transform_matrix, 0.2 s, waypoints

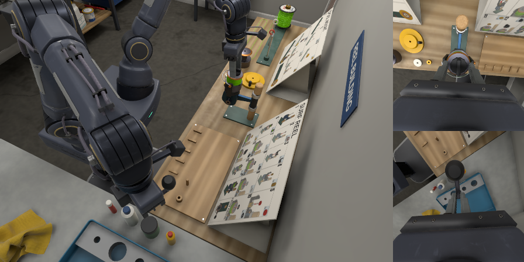R 448 -351 285, 0 0 -100, 89 -45 0, 9. L 463 246 224, 15 0 -99, -1 -100 0, 50. Base. Camera 624 -494 802, -24 57 -79, 91 41 2
right matrix: 0.454 0.891 0.000 0.448 0.891 -0.454 0.005 -0.351 0.004 -0.002 -1.000 0.285; gripper: 0.009
left matrix: 0.989 -0.015 0.150 0.463 -0.015 -1.000 -0.002 0.246 0.150 0.000 -0.989 0.224; gripper: 0.050
base: 0.000 0.000 0.000

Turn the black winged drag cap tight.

right matrix: 0.454 0.891 0.000 0.448 0.891 -0.454 0.006 -0.351 0.005 -0.003 -1.000 0.285; gripper: 0.000
left matrix: 0.999 -0.015 0.031 0.463 -0.015 -1.000 -0.003 0.246 0.031 0.003 -1.000 0.223
